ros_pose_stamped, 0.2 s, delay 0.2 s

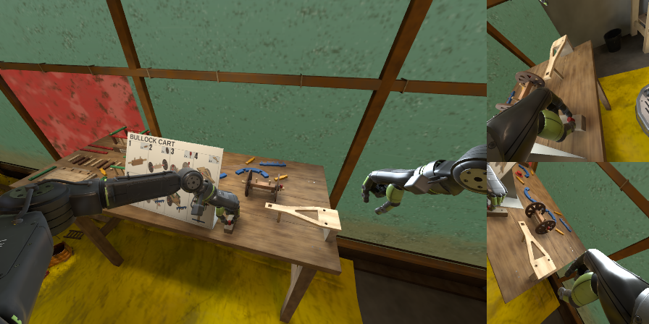R 453 -312 216, 0 0 -100, 94 34 0, 13, tips 15 27 125, 16 66 125, 7 44 74, -10 40 66, -22 39 60. L 486 89 46, -6 -2 -100, -30 95 0, 0, tips 15 -36 124, 16 -58 125, 7 -44 64, -10 -41 57, -21 -40 52. Base. Camera 109 7 582, 81 7 -58, 8 -100 0
right_pose: {position: {x: 0.4526, y: -0.3124, z: 0.2155}, orientation: {x: 0.574, y: 0.819, z: -0.002, w: 0.001}}
right_gripper: {position: 0.0127}
right_thumb: {thumb_x: 0.0154, thumb_y: 0.0271, thumb_z: 0.1245}
right_index: {index_x: 0.0155, index_y: 0.0660, index_z: 0.1251}
right_middle: {middle_x: 0.0066, middle_y: 0.0436, middle_z: 0.0737}
right_ring: {ring_x: -0.0098, ring_y: 0.0402, ring_z: 0.0658}
right_little: {little_x: -0.0217, little_y: 0.0390, little_z: 0.0598}
left_pose: {position: {x: 0.4856, y: 0.0890, z: 0.0461}, orientation: {x: 0.151, y: -0.988, z: 0.005, w: 0.030}}
left_gripper: {position: 0.0000}
left_thumb: {thumb_x: 0.0151, thumb_y: -0.0362, thumb_z: 0.1238}
left_index: {index_x: 0.0162, index_y: -0.0579, index_z: 0.1249}
left_middle: {middle_x: 0.0067, middle_y: -0.0441, middle_z: 0.0640}
left_ring: {ring_x: -0.0096, ring_y: -0.0409, ring_z: 0.0572}
left_little: {little_x: -0.0214, little_y: -0.0403, little_z: 0.0518}
base: {forward: 0.0000, left: 0.0000, turn_left: 0.000}

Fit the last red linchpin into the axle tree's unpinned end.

right_pose: {position: {x: 0.4525, y: -0.3124, z: 0.2156}, orientation: {x: 0.574, y: 0.819, z: -0.002, w: 0.001}}
right_gripper: {position: 0.0128}
right_thumb: {thumb_x: 0.0155, thumb_y: 0.0263, thumb_z: 0.1245}
right_index: {index_x: 0.0154, index_y: 0.0658, index_z: 0.1251}
right_middle: {middle_x: 0.0065, middle_y: 0.0436, middle_z: 0.0732}
right_ring: {ring_x: -0.0099, ring_y: 0.0403, ring_z: 0.0655}
right_little: {little_x: -0.0215, little_y: 0.0390, little_z: 0.0600}
left_pose: {position: {x: 0.4870, y: 0.0770, z: 0.0723}, orientation: {x: 0.178, y: -0.984, z: 0.009, w: 0.027}}
left_thumb: {thumb_x: 0.0166, thumb_y: -0.0458, thumb_z: 0.1205}
left_index: {index_x: 0.0177, index_y: -0.0488, index_z: 0.1217}
left_middle: {middle_x: 0.0066, middle_y: -0.0451, middle_z: 0.0625}
left_ring: {ring_x: -0.0102, ring_y: -0.0435, ring_z: 0.0556}
left_little: {little_x: -0.0217, little_y: -0.0420, little_z: 0.0503}
